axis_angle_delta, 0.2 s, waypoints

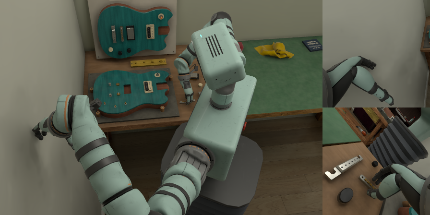R 203 -398 8, 0 0 -100, -58 81 0, 24, tips 13 21 104, 18 57 105, 3 57 105. L 347 343 544, 0 0 -100, -100 0 0, 81, tips 13 10 103, 18 -89 104, 4 -90 105. Base. Camera -67 665 1223, 24 -60 -76, -92 -39 2

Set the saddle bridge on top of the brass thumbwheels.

right position: 0.0 0.0 -0.8; rotation: -0.73 -0.58 -0.36 0.1; gripper: 2.3; thumb: 0.0 -0.1 0.0; index: 0.0 0.0 0.0; middle: 0.0 -0.1 0.0
left position: 0.0 0.0 0.0; rotation: -0.62 0.79 0.06 0.1; middle: 0.0 0.0 0.0
base: 0.0 0.0 0.0
